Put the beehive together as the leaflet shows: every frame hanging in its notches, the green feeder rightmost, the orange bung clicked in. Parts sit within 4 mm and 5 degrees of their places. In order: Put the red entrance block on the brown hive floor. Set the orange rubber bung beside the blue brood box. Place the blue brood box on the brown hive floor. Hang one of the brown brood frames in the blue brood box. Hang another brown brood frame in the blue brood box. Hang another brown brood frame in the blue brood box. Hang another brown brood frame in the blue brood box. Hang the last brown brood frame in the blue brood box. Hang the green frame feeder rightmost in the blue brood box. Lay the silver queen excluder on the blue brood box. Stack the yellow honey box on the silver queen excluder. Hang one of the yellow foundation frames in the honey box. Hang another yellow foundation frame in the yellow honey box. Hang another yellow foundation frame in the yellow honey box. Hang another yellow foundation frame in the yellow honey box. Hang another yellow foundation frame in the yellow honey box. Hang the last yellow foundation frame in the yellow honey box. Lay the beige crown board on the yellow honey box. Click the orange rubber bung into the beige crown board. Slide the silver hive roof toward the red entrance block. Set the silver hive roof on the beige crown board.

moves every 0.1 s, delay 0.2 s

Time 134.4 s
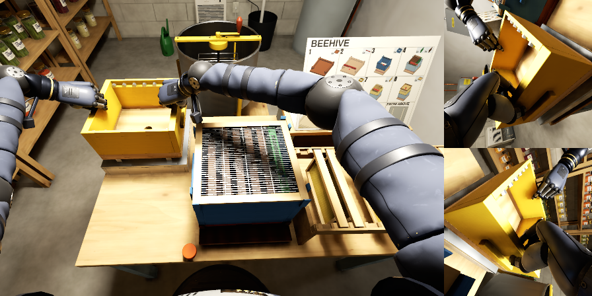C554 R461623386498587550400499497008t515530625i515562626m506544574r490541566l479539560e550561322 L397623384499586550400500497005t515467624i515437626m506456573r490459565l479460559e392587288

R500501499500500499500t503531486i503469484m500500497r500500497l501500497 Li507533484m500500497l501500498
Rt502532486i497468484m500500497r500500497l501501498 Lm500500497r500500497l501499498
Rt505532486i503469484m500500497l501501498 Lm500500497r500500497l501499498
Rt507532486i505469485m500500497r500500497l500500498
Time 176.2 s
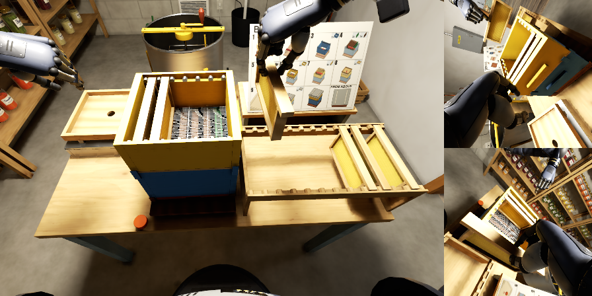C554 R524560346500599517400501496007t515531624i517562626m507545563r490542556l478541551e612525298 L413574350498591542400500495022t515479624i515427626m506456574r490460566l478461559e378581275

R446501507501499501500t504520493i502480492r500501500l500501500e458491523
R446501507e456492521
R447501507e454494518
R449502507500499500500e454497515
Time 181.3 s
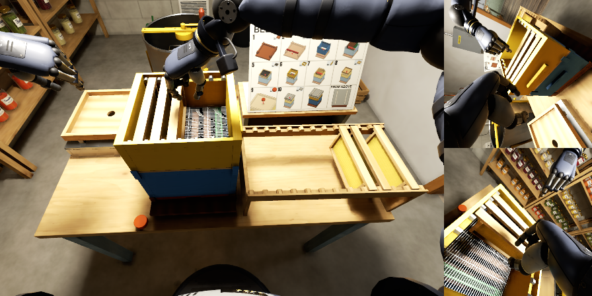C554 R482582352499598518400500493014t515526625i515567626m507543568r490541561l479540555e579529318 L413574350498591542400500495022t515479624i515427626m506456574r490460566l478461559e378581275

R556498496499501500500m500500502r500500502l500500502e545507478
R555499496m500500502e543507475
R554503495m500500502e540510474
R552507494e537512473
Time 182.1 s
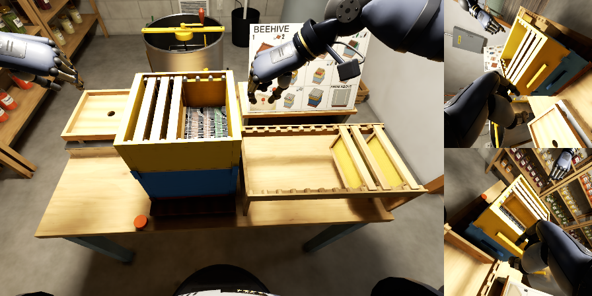C554 R528583349499598518400500494014t515526625i515567626m507543573r490540566l478539560e616535297 L413574350498591542400500495022t515479624i515427626m506456574r490460566l478461559e378581275

R546530491500501500500e522516470
R545530491e520514469
R545530491
R546530492
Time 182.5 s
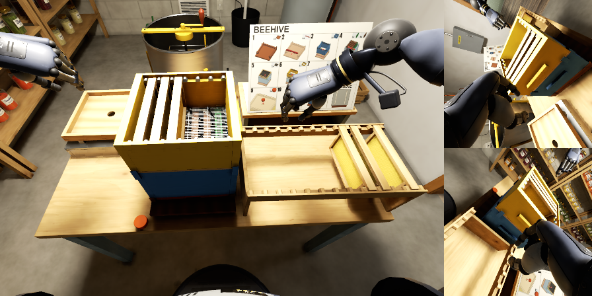C554 R549595345499598518400500495014t515526625i516567626m506543574r490540566l478539560e627542283 L413574350498590542400500495022t515479624i515427626m506456574r490460566l478461559e378581275

R546530492
R546529493
R547527496499501499500
R548525499
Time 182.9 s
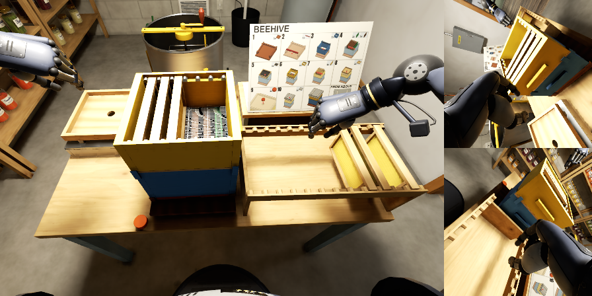C554 R569608341499598518400499495014t515526625i516567626m506543574r490540566l478539560e634548271 L413574350498591542400500495022t515479624i515427626m506456574r490460566l478461559e378581275

R547523503
R544520505e501502498
R538515507e499500503
R531511507
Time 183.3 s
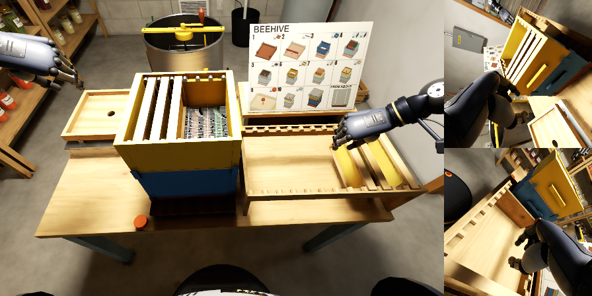C554 R590619340499599517400500496014t515526625i516567626m506543574r490540566l478539560e636551264 L413574350498590543400500495022t515479624i515427626m506456574r490460566l478461559e378581275

R521508505
R513505503
R506501502
R502500501
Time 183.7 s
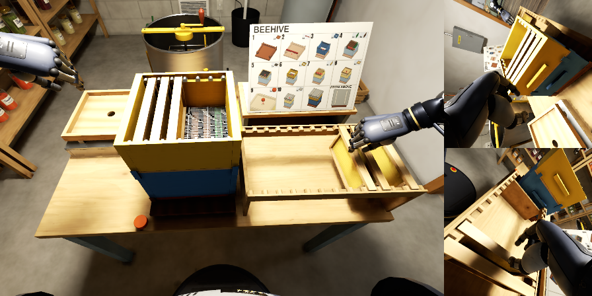C554 R603625343499599517400500496014t515526625i516567626m506543574r490540566l478539560e635552266 L413574350498590543400500495022t515479624i515427626m506456574r490460566l478461559e378581275

hold
hold
R500503499
R500506499500501500500
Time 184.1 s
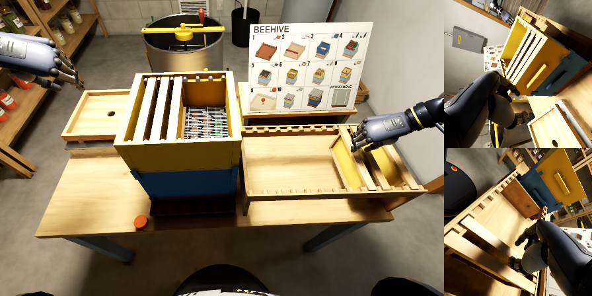C554 R605626344499599517400500496014t515526625i516567626m506543574r490540566l478539560e635552266 L413574350498591542400500495022t515479624i515427626m506456574r490460566l478461559e378581275

R499510499
R499512500t500505500i500494500
R500512500t500506500i500493500
R500509500i500493500
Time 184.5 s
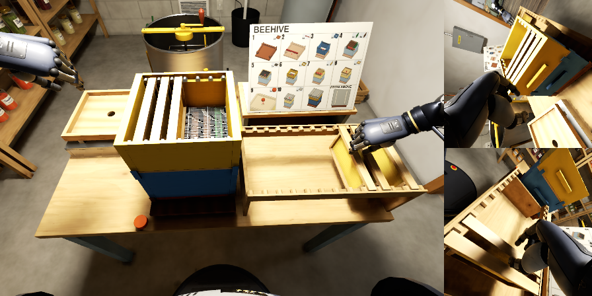C554 R605629343499599517400500497014t515527625i516567626m506543574r490540566l478539560e635553267 L413574350498591542400500495022t515479624i515427626m506456574r490460566l478461559e378581275

R500505500t500501499i500496499
R500503500t500509497i501489496m500500499r500500499l501500499
Rt502517495i503483494m500500497r500500497l501500497
Rt502522493i504479492
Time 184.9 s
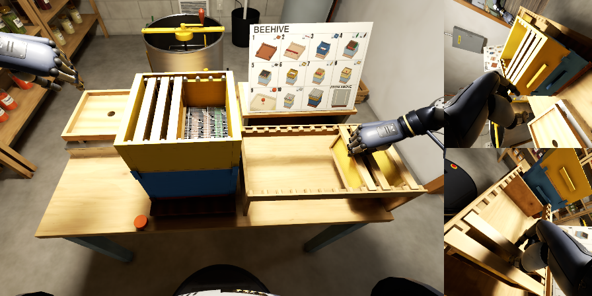C554 R605632343499599517400500497009t515529625i515563626m506544574r490540566l478539560e635554268 L413574350498590543400500495022t515479624i515427626m506456574r490460566l478461559e378581275

R500499500m500500497r500500497
R500495499m500500497r500500497l500500498
R500486499m500500497l500500498
R500476500501500501500m500500497r500500497l501501498
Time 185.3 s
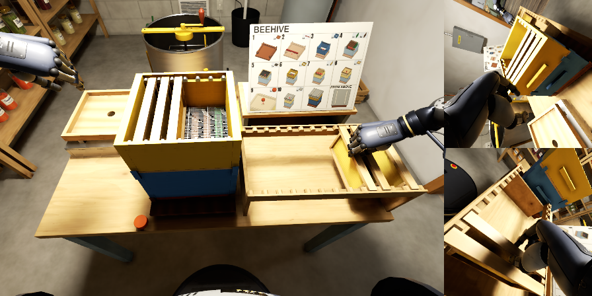C554 R605632343500599517400500497007t516531624i517562626m506544571r490540562l479539557e635554268 L413574350498591542400500495022t515479624i515427626m506456574r490460566l478461559e378581275

R500464500m500500497r500500497l501501498
R500455500
R499450500t503520493m500500497r500501497l500500498
R497449500
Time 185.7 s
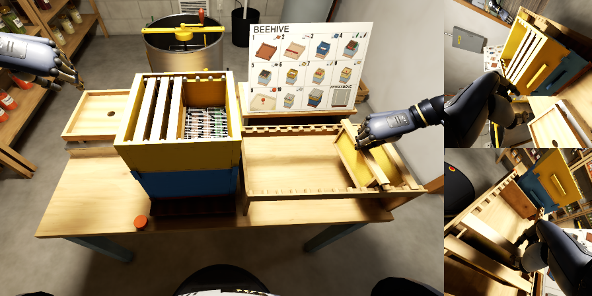C554 R605620343499598518400499497007t515531624i517562626m506544567r490540559l479540554e636552265 L413574350498591542400500495022t515479624i515427626m506456574r490460566l478461559e378581275

R490450500m500500497l500501498e500489498 Le500501500
R482453501
R472458502m500501498r499501499l500501499
R464463502
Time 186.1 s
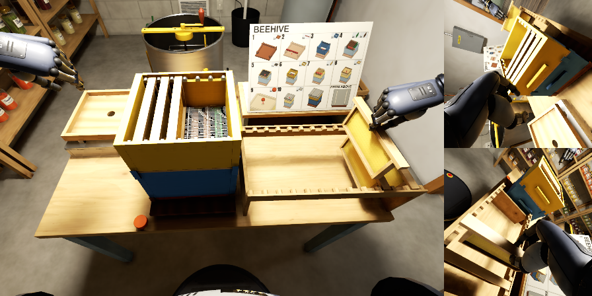C554 R602598343499598518400499497007t515531624i517562626m506544564r490541557l479541552e637548262 L413574350498590542400500495022t515479624i515427626m506456574r490460566l478461559e378581275

R459464503
R458465503
R458465502
R458465502e491484519
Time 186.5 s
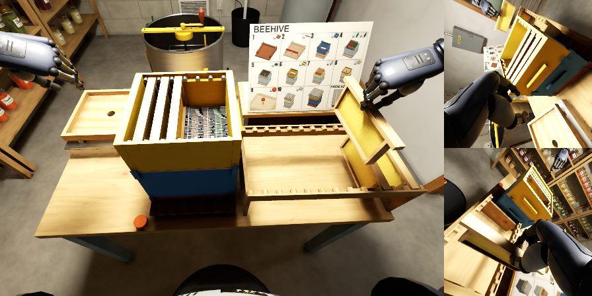C554 R586581344499598518400500497007t515531624i517562626m506545563r490542556l478542551e635544266 L413574350498591542400500495022t515479624i515427626m506456574r490460566l478461559e378581275

R457465503
R457467503t504520493r500501499
R455473503
R453480503
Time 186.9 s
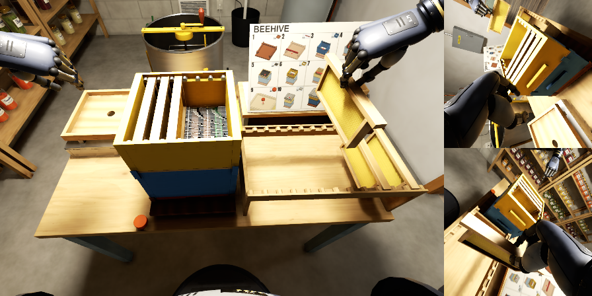C554 R567566346499598518400500497007t515531624i517562626m506545563r490542556l478542551e631538275 L413574350498591542400500495022t515479624i515427626m506456574r490460566l478461559e378581275

R450489504e481484525
R448495505e478484526
R446499505e475488528
R446500505e472489528
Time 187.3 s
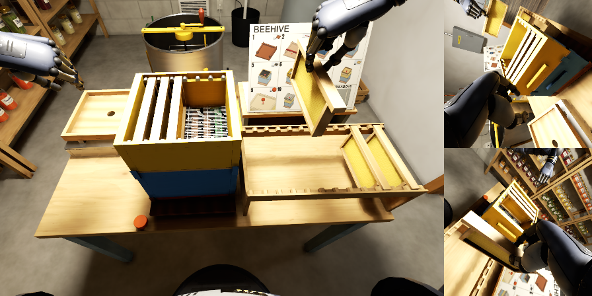C554 R546559347499598517400500497008t517531624i517562626m506545563r490543556l478542551e624532286 L413574350498591542400500495022t515479624i515427626m506456574r490460566l478461559e378581275

R446501506e470488527
R446500505500499501500e467489527
R446501505e464490526
R446501505e462492524
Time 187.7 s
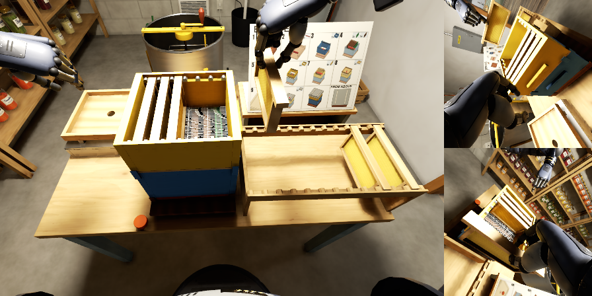C554 R522559350499599517400500497008t517531624i517562626m506545563r490543556l478542551e611526298 L413574350498591542400500495022t515479624i515427626m506456574r490460566l478461559e378581275

R446501505501500500500e459491522
R447500506e458492519
R450500505e458493516
R455500504501499501500e462496513
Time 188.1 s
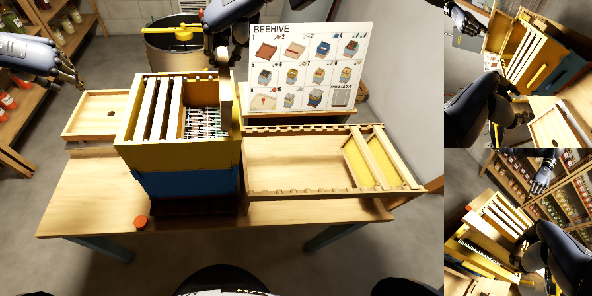C554 R499560352499599517400500496008t517531624i517562626m506545563r490543556l478542551e594522309 L413574350498591542400500495022t515479624i515427626m506456574r490460566l478461559e378581275

R467500503e471497509
R480500502
R491500501
hold
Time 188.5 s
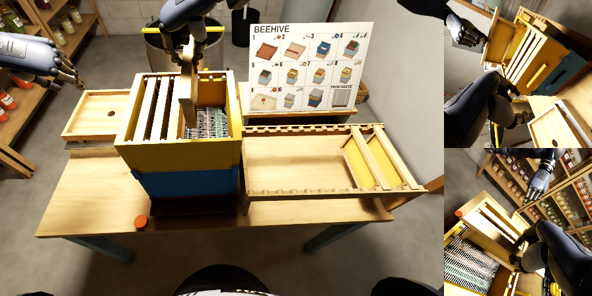C554 R481560354499598517400500495008t517531624i517562626m506545563r490543556l478542551e578520315 L413574350498591542400500495022t515479624i515427626m506456574r490460566l478461559e379581275

hold
hold
R501506499
R501515499
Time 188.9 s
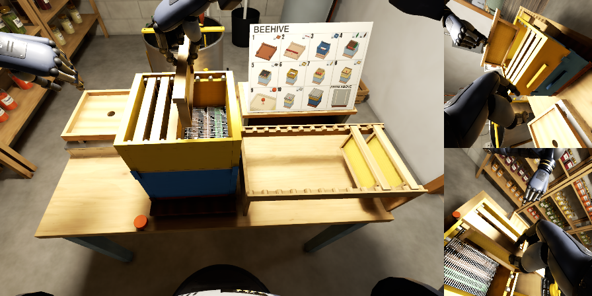C554 R480560354498598518400499495008t517531624i517562626m506545563r490543556l478542551e575520316 L413574350498591542400500495022t515479624i515427626m506456574r490460566l478461559e378581275

R501528500500500501500
R501537500e505516504
R501542500e503516504
R500540500e502516504
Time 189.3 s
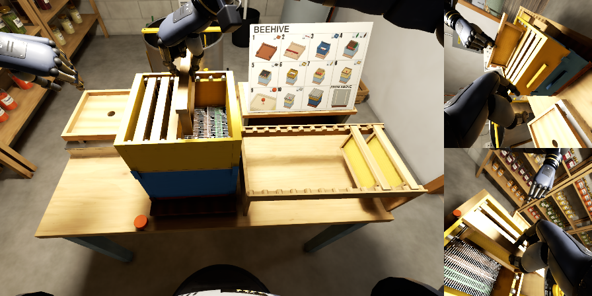C554 R480569354498598518400499495008t517531624i517562626m506545563r490543556l478542551e577523317 L413574350498590542400500495022t515479624i515427626m506456574r490460566l478461559e378581275

R500532499e502513503
R500522499
R500514500
R500512500
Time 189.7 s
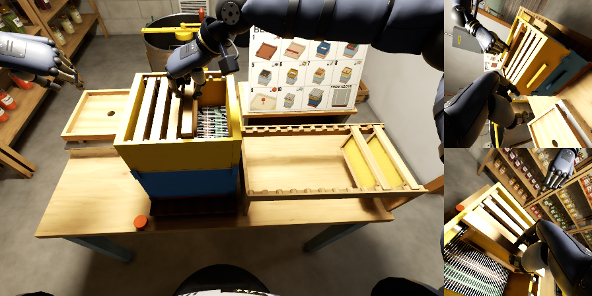C554 R480584354498598518400498495008t517531624i517562626m506545563r490543556l478542551e578529318 L413574350498591542400500495022t515479624i515427626m506456574r490460566l478461559e378581275

R500508500
R500505499
R500503499
hold
